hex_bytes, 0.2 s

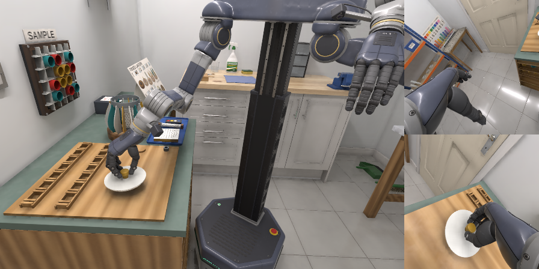R -216 417 558, 0 100 0, -93 -1 -38, 18, tips 15 31 124, 21 64 125, 3 64 126, -12 58 122, -28 60 110. L 335 127 461, 0 100 0, 55 0 83, 96, tips 15 12 123, 21 -106 124, 4 -106 125, -13 -107 122, -28 -104 102. Base. Camera 485, 2 44 90, 100 -5 0

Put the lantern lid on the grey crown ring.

6947D4655800800800F75800800800800800800800800800800800800800800800800800800800800800000800800800800800800800800800800800800800800800800800800
